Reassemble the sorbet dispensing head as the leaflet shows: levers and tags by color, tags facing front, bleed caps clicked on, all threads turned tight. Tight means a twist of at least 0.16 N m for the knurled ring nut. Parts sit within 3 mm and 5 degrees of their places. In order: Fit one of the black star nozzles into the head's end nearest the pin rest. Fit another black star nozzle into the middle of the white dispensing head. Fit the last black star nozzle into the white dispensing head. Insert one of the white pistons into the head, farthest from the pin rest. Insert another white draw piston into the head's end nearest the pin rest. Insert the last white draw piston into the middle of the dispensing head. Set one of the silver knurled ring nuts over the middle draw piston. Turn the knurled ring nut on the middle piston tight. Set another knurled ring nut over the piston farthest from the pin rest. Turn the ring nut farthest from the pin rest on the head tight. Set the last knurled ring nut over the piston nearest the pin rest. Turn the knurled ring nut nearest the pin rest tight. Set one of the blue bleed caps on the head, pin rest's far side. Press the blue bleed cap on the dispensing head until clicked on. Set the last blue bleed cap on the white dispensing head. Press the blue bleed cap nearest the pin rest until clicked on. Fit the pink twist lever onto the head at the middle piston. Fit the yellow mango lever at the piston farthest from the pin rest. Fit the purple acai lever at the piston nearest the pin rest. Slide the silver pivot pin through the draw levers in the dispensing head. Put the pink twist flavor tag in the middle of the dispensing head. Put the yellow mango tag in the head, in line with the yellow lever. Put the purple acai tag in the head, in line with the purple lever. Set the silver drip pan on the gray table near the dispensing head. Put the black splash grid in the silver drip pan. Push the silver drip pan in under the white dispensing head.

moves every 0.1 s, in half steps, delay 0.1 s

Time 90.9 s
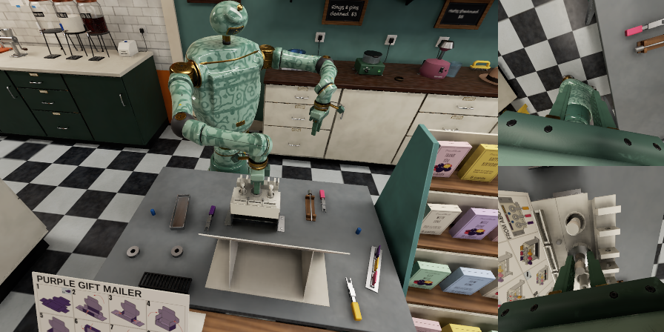C542 R510676408500600500495500600022e444619436 L585663491500600500438500421034e601606561

R499500501499390499500
R497498500500390500500
R499498501500390500500
R500498500500390500500
R500500500500392500500
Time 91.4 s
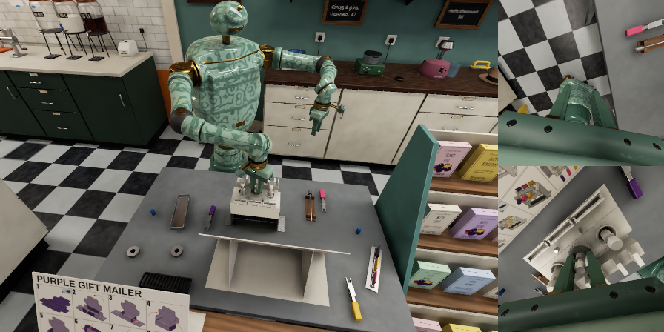C542 R510676408500600500412500548022e444614435 L585663491500600500438500421034e601606561

R500498500500392500500
R499498501500390500500
R499498501500390500500
R499500501501392499500
R500498500501392499500
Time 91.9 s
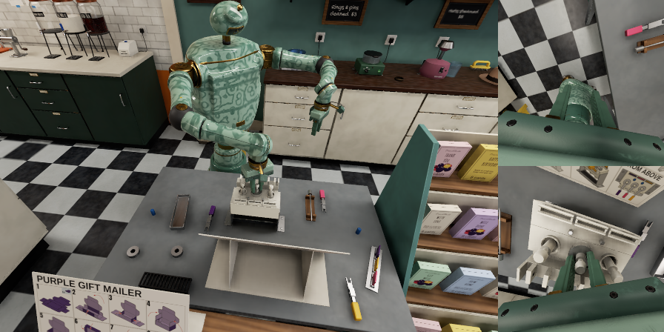C542 R509676408499600500413499451022e444610435 L585663491500600500438500421034e601606561

R500498500499390499500
R499500501499390499500
R499500501500392500500
R500498500500392500500
R500498500500390500500
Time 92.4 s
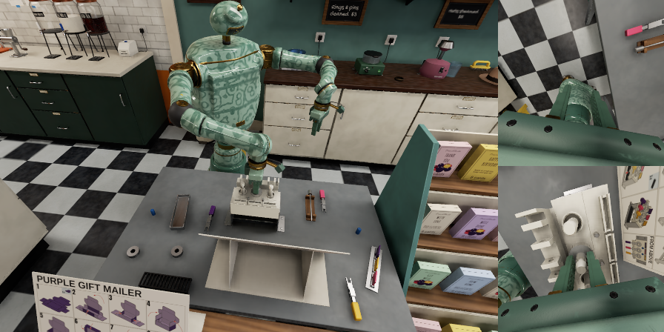C542 R510676408500600500494500400022e444607435 L585663491500600500438500421034e601606561

R499498501500390500500
R499498501500392500500
R500498500500392500500
R500500500500392500500
R500500500500390500500
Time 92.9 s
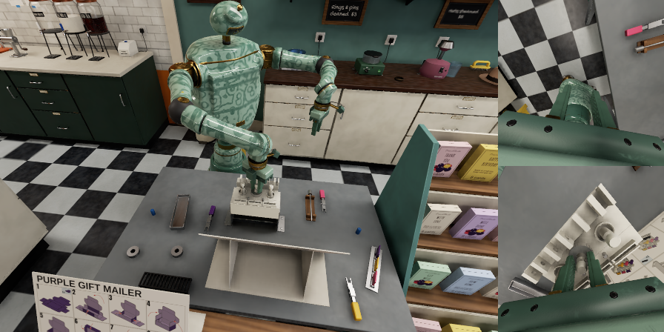C542 R510676408500600499581500442022e445604435 L585663491500600500438500421034e601606561

R499498501500390500500
R499498501500392500500
R499500501500398500500
R500508500500436500500
R500512500500484500500
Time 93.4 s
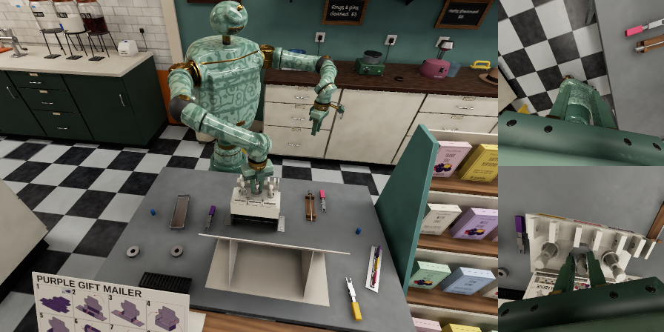C542 R510676408500600499594500533022e446602435 L585663491500600500438500421034e601606561

R499510501501542501500
R499506501501586501500
R499506501500606500500
R499506501500612500500
R499506501500612500500
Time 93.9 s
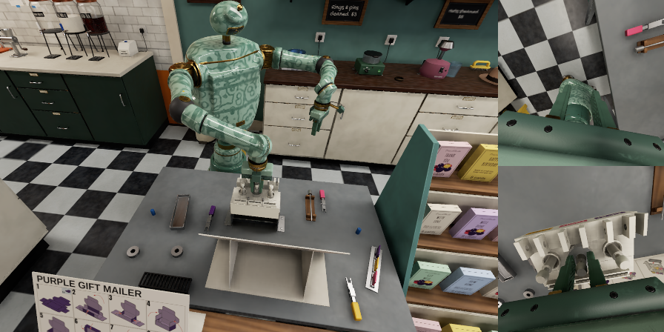C542 R510677408500600499597500477022e446603435 L585663491500600500438500421034e601606561

R499506501500612500500
R499506501500612500500e499520499
R499506501500612500500
R499506501500612500500
R499506501500612500500
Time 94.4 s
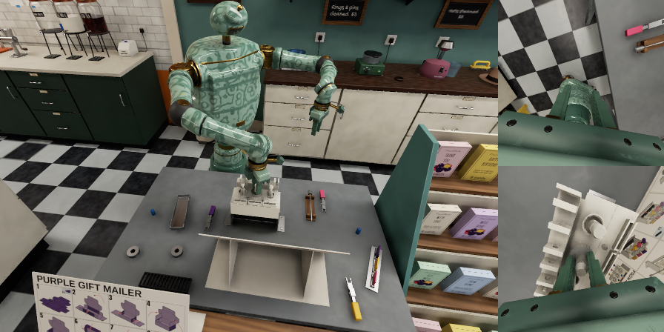C542 R510677408500600499532499405021e445606435 L585663491500600500438500421034e601606561

R499506501500610500500
R499506501500612500500
R499506501500612500500
R499506501500612500500
R499506501500612500500
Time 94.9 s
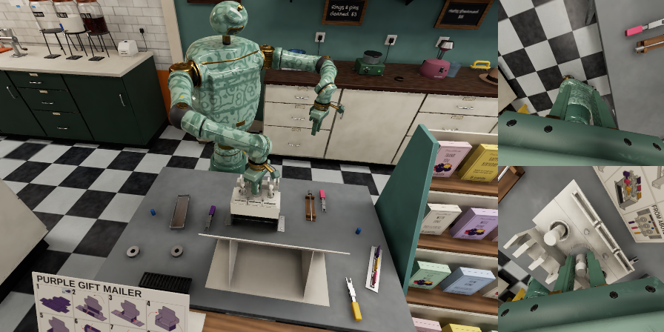C542 R510677408500600499437500422021e444609435 L585663491500600500438500421034e601606561

R499506501501610501500
R499506501501610501500
R499506501500612500500
R499506501500612500500
R499506501500612500500
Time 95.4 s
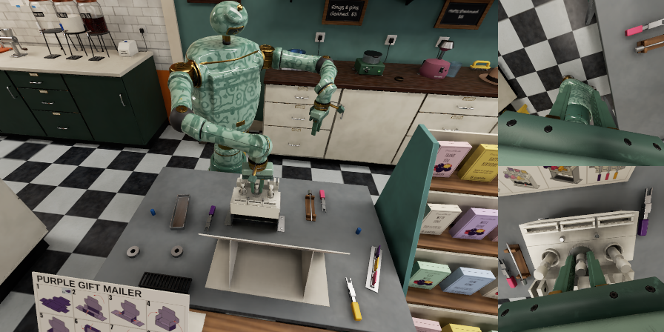C542 R510677408500600499401500512021e444612435 L585663491500600500438500421034e601606561

R499506501500612500500
R497506503503612500500
R497504503503612500500
R499504504501612501500
R500504503500610500500e500526506
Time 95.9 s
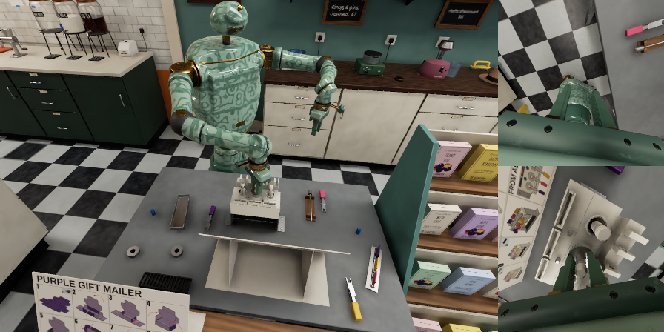C542 R510677408500600500458500591022e444616435 L585663491500600500438500421034e601606561

R500504503500612500500
R499504501503612500500
R499504501503604500500
R499504501500566500500
R499504501500526500500
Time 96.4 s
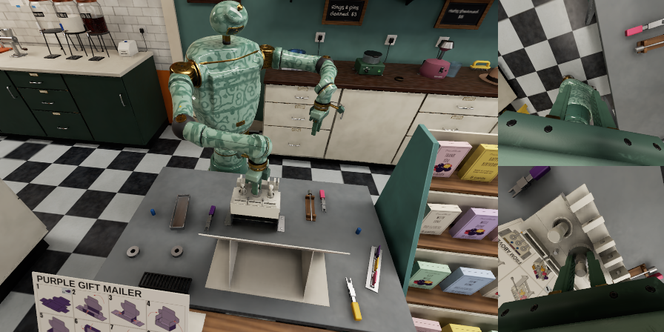C542 R510677408500600500549500587022e444621437 L585663491500600500438500421034e601606561

hold
hold
R499498501
R499492501500494500500
R499492501500458500500
R499496501500418500500
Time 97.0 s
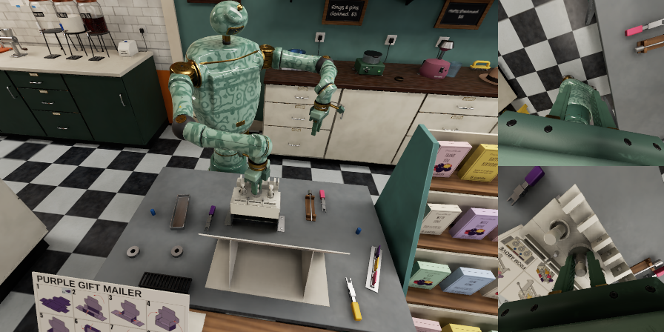C542 R510677408500600499551501586022e444621437 L585663491500600500438500421034e601606561

R499498501501398499500
R499498501501394499500
R500498500499392499500
R500498500499392499500
R500498500500394500500
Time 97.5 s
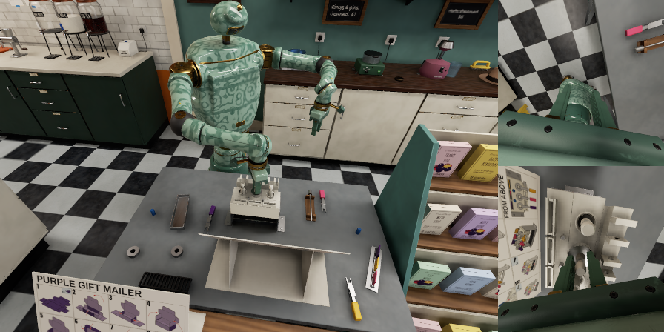C542 R510677408500600500466500594022e443617436 L585663491500600500438500421034e601606561

R499500501500394500500
R499498501500392500500
R499498501500392500500
R500498500499394499500
R500500500499394499500
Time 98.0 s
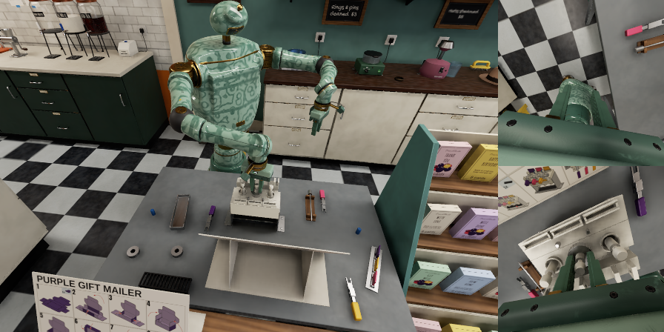C542 R509676408500600500403500523022e444612435 L585663491500600500438500421034e601606561

R500498500500394500500
R499498501500394500500
R499500501500392500500
R499500501500394500500
R500498500500392500500
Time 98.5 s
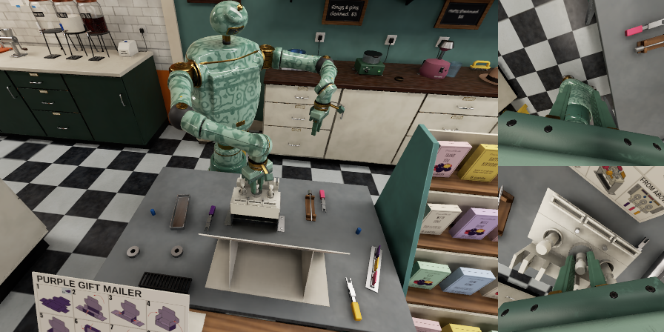C542 R509676408500600500427500432022e444609435 L585663491500600500438500421034e601606561

R500498500500392500500
R500498500501394499500
R500498500501394499500
R499498501500394500500
R499500501499392499500
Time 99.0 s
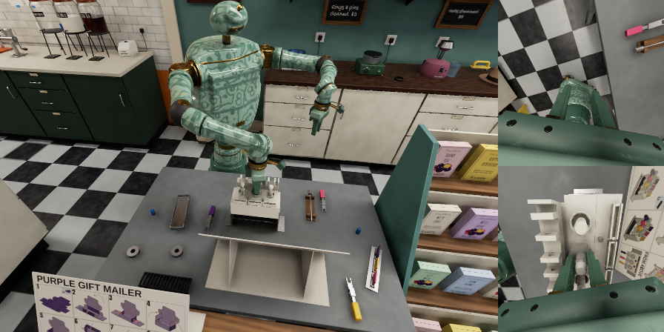C542 R510676408500600500517500402022e445606435 L585663491500600500438500421034e601606561

R499500501500392500500
R500498500500394500500
R500498500500394500500
R499500501500394500500
R499498501500392500500
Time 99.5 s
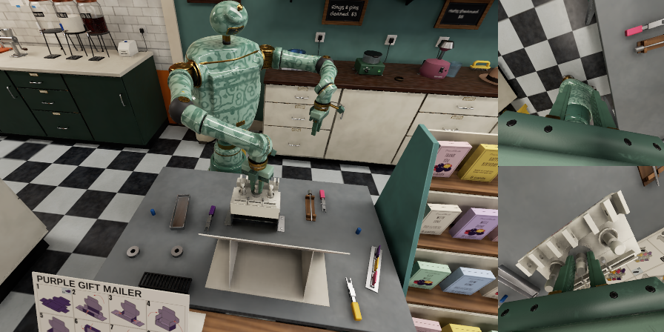C542 R510676408500600500592500460022e446603435 L585663491500600500438500421034e601606561

R500500500500400500500
R500506500500438500500
R499514501500482500500
R499510501500538500500
R499508501500580500500
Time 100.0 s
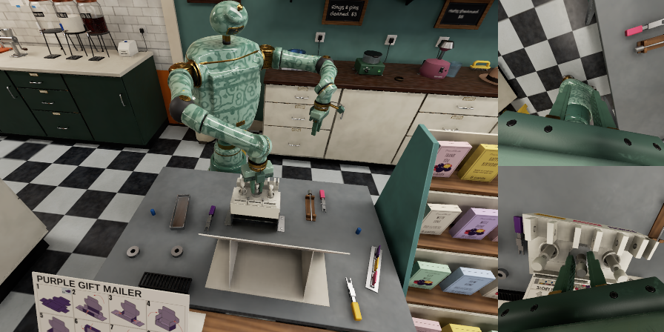C542 R510677408500600499597500525022e446602435 L585663491500600500438500421034e601606561

R499508501501600501500
R499508501500602500500
R499508501500602500500
R499506501500604500500
R499506501500606500500e499520499
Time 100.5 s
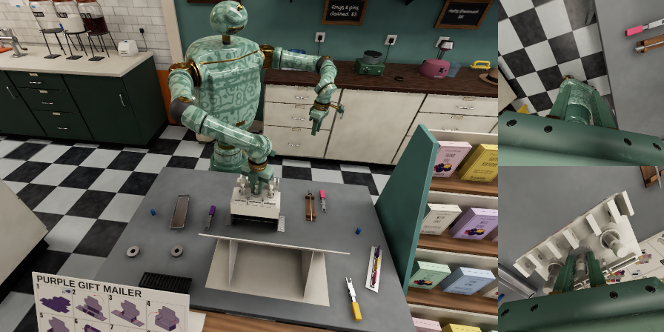C542 R510677408500600499584500446021e446604435 L585663491500600500438500421034e601606561

R499506501500604500500
R499506501500604500500
R499506501500604500500
R499506501500604500500
R499506501500604500500
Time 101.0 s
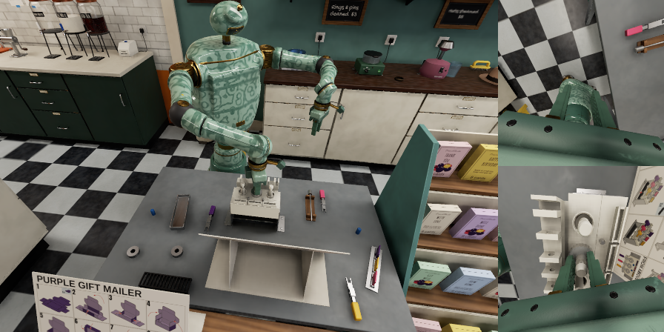C542 R510678408500600499506499400022e445607435 L585663491500600500438500421034e601606561

R499506501500604500500
R499506501500604500500
R499506501500604500500
R499506501500596500500
R499506501500562500500
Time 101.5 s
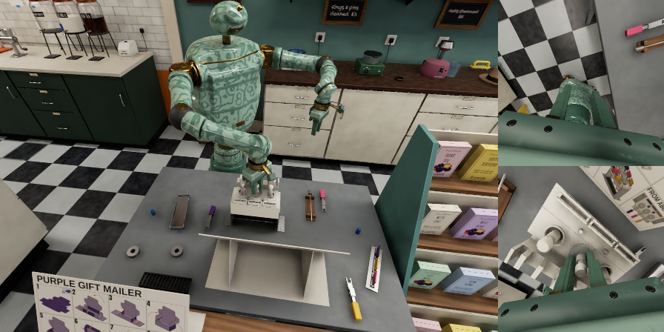C542 R510678408500600499423500436022e444610435 L585662491500600500438500421034e601606561

hold
R501506501500506500500
hold
hold
R500498500
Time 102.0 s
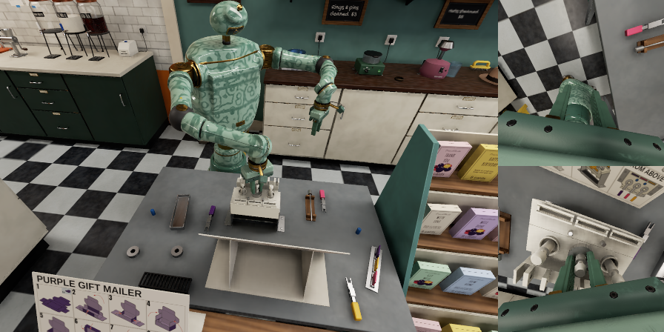C542 R509678408500600499409500459021e444611435 L585662491500600500438500421034e601606561

R500492500500502500526
hold
R499494501
hold
R500500500
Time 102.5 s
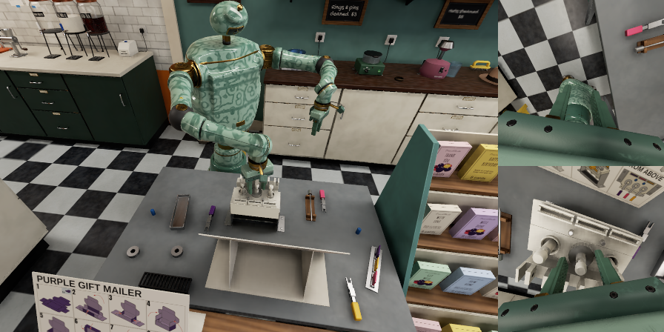C542 R510677408500600499408500460047e444610435 L585662491500600500438500421034e601606561

R500514500
R499524501
R499518501
hold
hold
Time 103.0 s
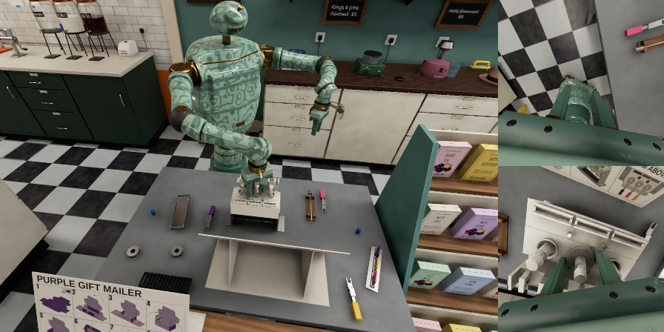C542 R510680408500600499408500460047e444612435 L585663491500600500438500421034e601606561

R500500500500500500484
hold
hold
hold
R499500501500506500500
R499500501500538500500
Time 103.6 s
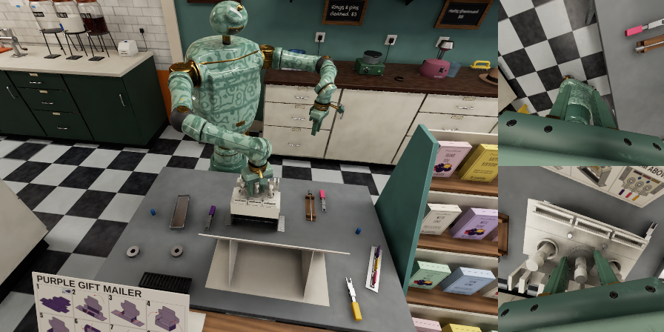C542 R510680408500600499408500460042e445612435 L585663491500600500438500421034e601606561

R499500501501572499500
R499500501501590499500
R499500501500588500500
R499500501500556500500
R500498500500522500500
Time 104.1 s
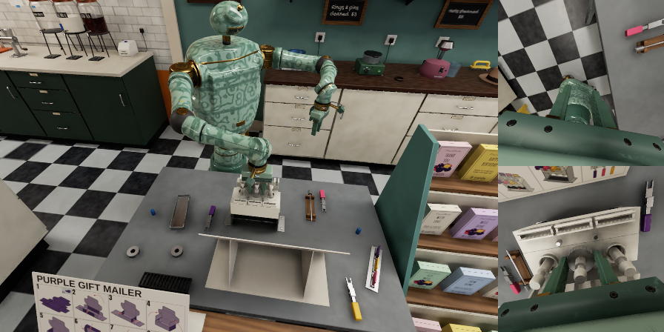C542 R510680408500600500401500517043e444614435 L585663491500600500438500421034e601606561

hold
hold
R499498501500548500500
R499498501500584500500
R499500501500564500500
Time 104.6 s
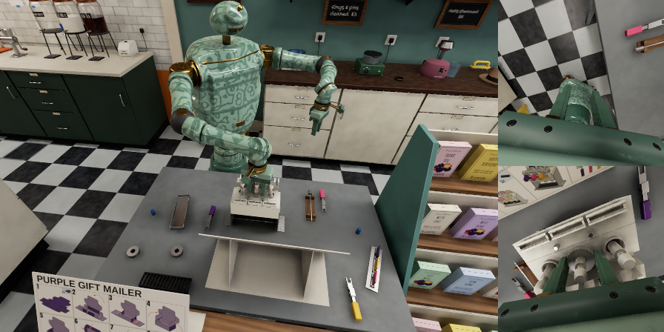C542 R510680408500600500407500537043e444615435 L585663491500600500438500421034e601606561

R499500501500524500500
hold
hold
R497500500500504500510
R497500500500504500505
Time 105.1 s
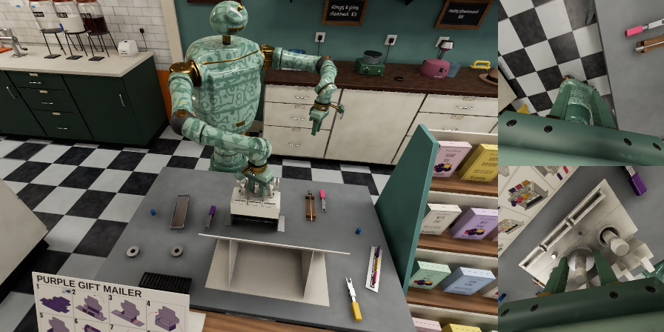C542 R510680408500600499420501560042e444616435 L585663491500600500438500421034e601606561

hold
R501498501
R501478501
R500442500
R500414500
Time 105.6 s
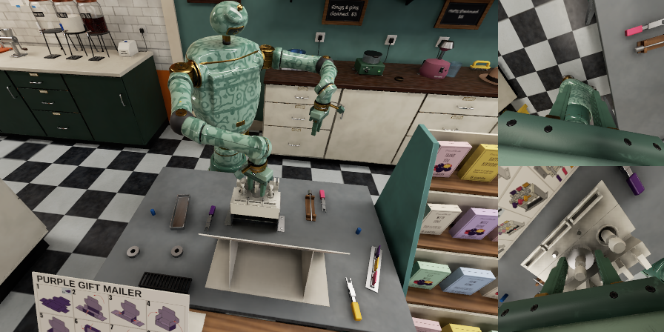C542 R510677408500600500421500561047e444615435 L585663491500600500438500421034e601606561

R499408501
R499428501
R499466501
R500492500
hold
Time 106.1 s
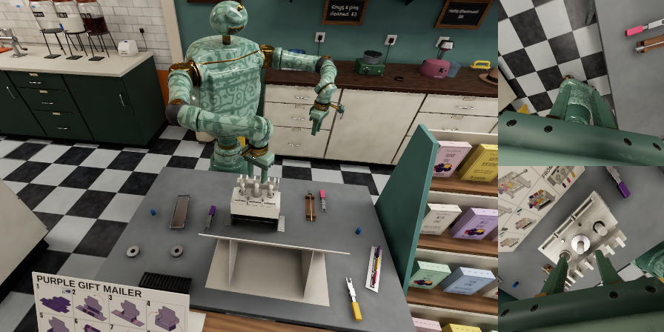C542 R510661408500600500421501561047e442605434 L585663491500600500438500421034e601606561

hold
B501499500
B505495500
B510489499
B515484499
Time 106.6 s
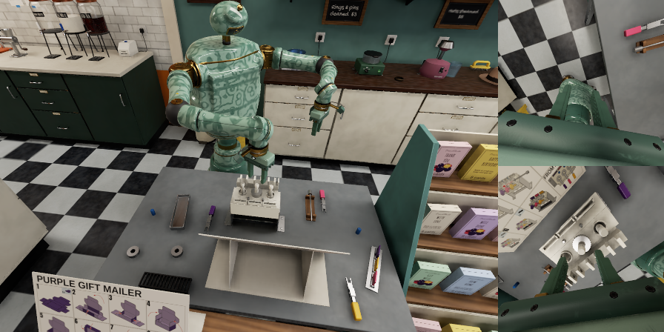C542 R509660406500600499421501561047e443605433 L585662489500600500438500421034e601606560

B518480498
B520479498
B520479499
B518480499
B515483499
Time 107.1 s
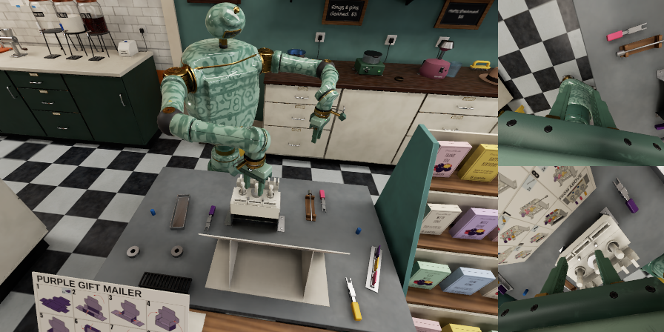C542 R506661391500600500421501562047e440605420 L582663474500600500438500422034e598606546

B511488499
B507493499
hold
hold
hold
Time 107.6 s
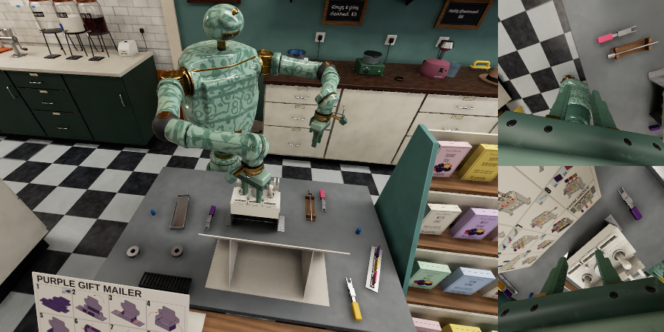C542 R504661385500600500421500562047e438605412 L581663467500600500438500422034e597606538

hold
hold
R483506497500494500500
R460512495500488500500
R435522489500480500500
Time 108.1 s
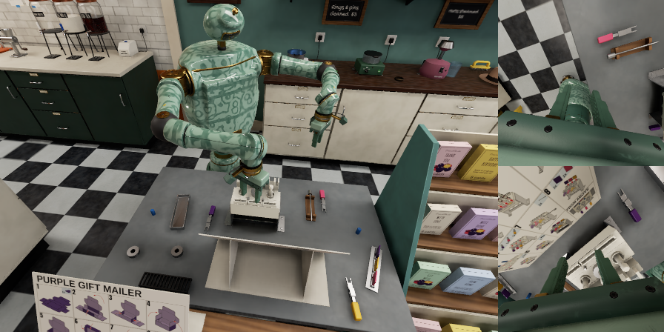C542 R502662385500600500420500560047e437605412 L581663467500600500438500422034e597606538

R416530485500472500503
R407536484500468500500
R404536484500468500500
R401536484500468500500
R402534482500468500506
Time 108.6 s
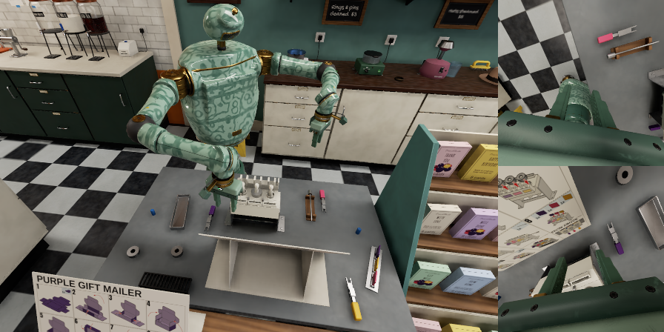C542 R479670381500600499407501536050e417608412 L581663467500600500438500422034e597606538

R404536484500468500500
R404536484501468501503
R402536482501468501500
R402536482500468500504
R402536482500468500500
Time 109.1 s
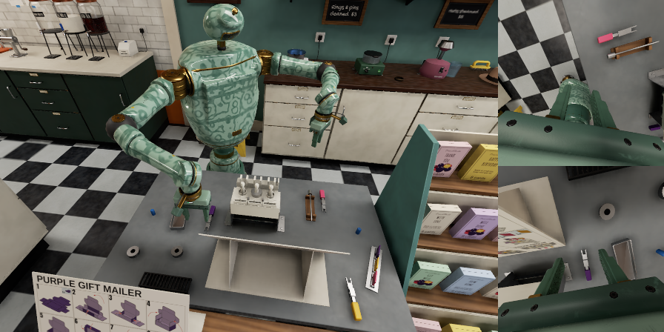C542 R453680376500600500400500507063e398610417 L581663467500600500438500422034e597606538

R404536484500468500503
R404536484500468500500
R402536482500468500500
R402536482500466500500
R405536482499466499500
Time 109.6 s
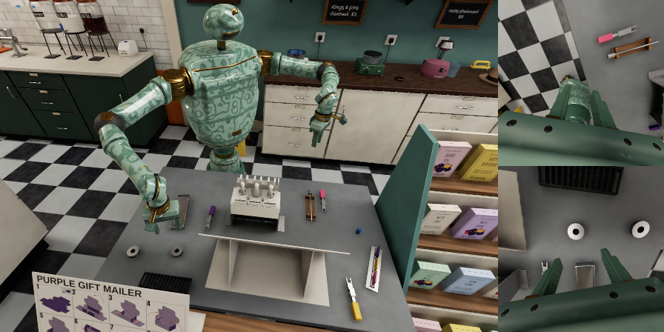C542 R427690371500600501403500477066e385611423 L581663467500600500438500422034e597606538

R404536484499468499500
R404536484500468500500
R407534484499468501500
R409532484499470501500
R428526488500476500500
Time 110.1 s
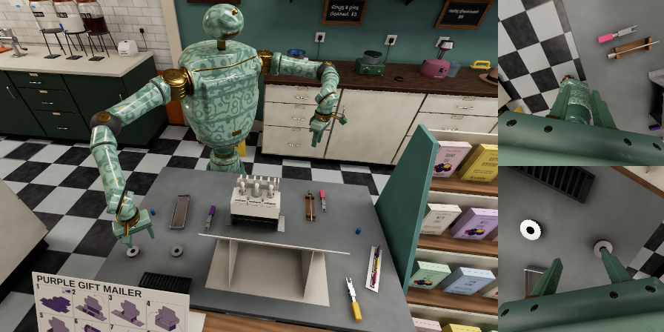C542 R401700367500600500414500449066e380613427 L581663467500600500438500422034e597606538

R452518492500484500500
R476508496499492501500
hold
hold
hold
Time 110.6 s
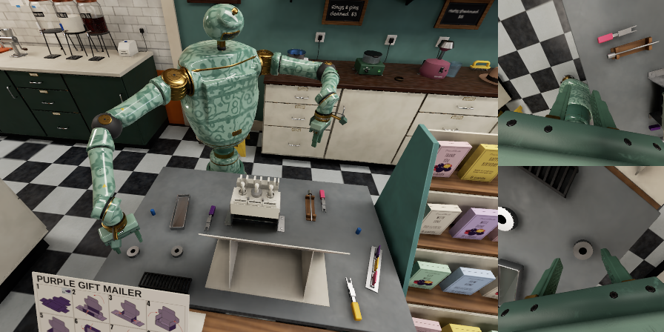C542 R392703365500600500420500440066e380615427 L581663467500600500438500422034e597606538

R494532506
R487564510499500499500
R490570507
R497554503
R501530501
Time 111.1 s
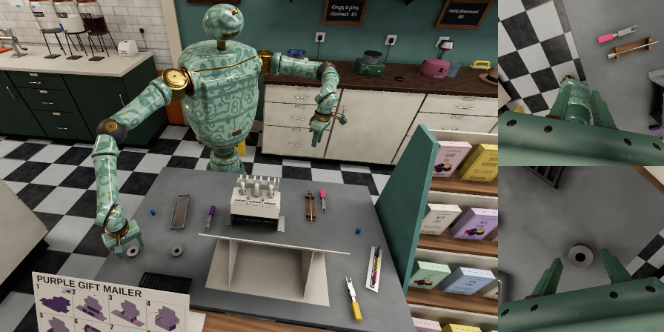C542 R390715366500600500420500440066e383619426 L581663467500600500438500422034e597606538

R501510501500500500500
hold
hold
R500498500500500500467
hold
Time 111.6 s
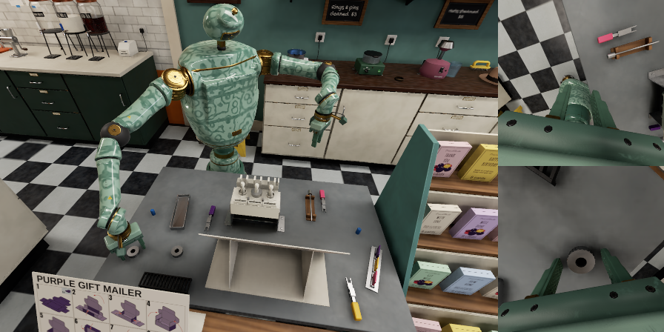C542 R390718366500600500420500440064e385622426 L581663467500600500438500422034e597606538

hold
hold
R499496501500498500500
R503490503500496500500
R511482506500490500500
R531468514500474500500
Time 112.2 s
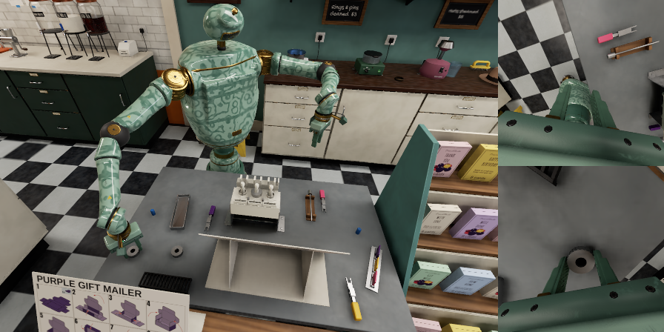C542 R391717366500600500421500439042e384622426 L581663467500600500438500422034e597606538

R554454522500458500500
R572446532500444500500
R585446536500434500500
R589446538501430499500
R591444539501428499500
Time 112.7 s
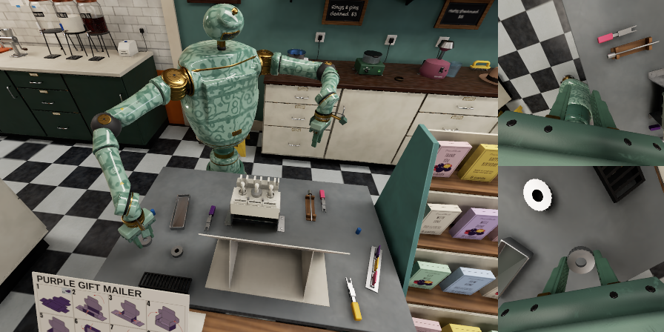C542 R406705373500600499452499412042e379614428 L581663467500600500438500422034e597606538

R591444539501428499500e506478491
R591446539500428500500e511480489
R589444538500428500500e521492484
R589446538501430501500e527494481
R589448540503430500500e530490479
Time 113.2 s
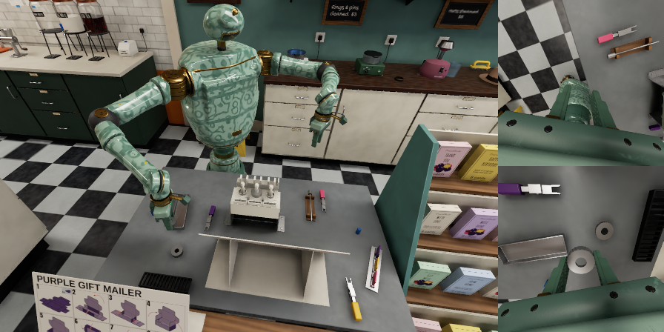C542 R431691383500600499517499401042e380609426 L581662467500600500438500422034e597606538

R591446539501430499500
R591444539500430500500
R591444539500430500500
R591446539500428500500
R589446538500428500500
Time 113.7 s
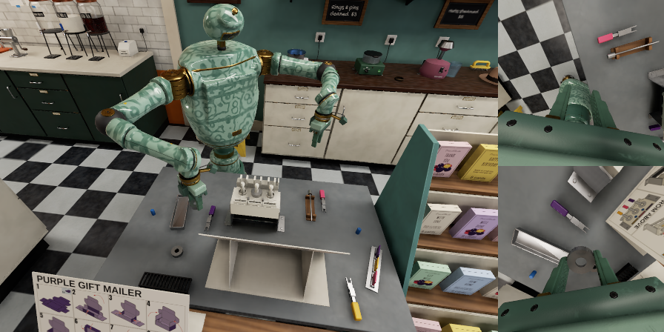C542 R455677393500600500573500432042e390606420 L581663467500600500438500422034e597606538

R589446538501430499500
R591450539501430499500
R594462539500428500500
R594474539500426500500
R587490538500432500500
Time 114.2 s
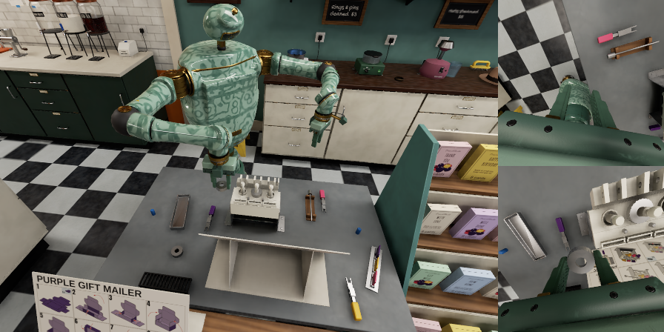C542 R480664403500600500600500492042e409601413 L581663467500600500438500422034e597606538

R572502532500442500500
R547510521501462499500
R523510511501480499500
R507506504
R501502501
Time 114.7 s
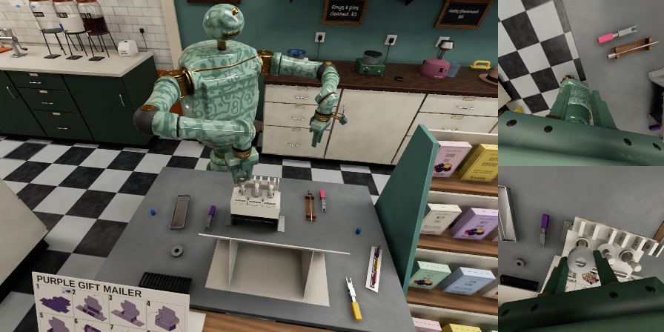C542 R496664410499600500593500537042e425599411 L581663467500600500438500422034e597606538

hold
hold
R499502501
R499508501499500499500
R499518501
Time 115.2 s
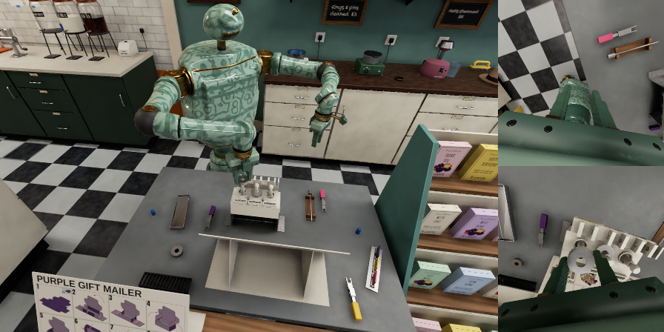C542 R496665410500600500593500537042e426600411 L581663467500600500438500422034e597606538

R499524501
R499528501
R499530501
R499528501
R499528501
